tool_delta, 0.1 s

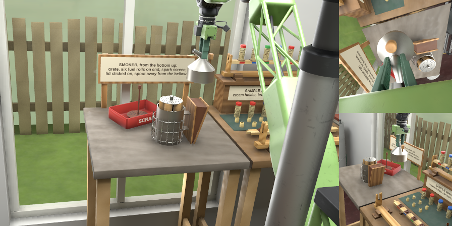R 168 392 1532, 0 100 0, 27 0 -96, 24. Base. Camera 681, 3 39 92, 100 -9 0

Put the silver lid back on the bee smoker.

R489510500500500500476
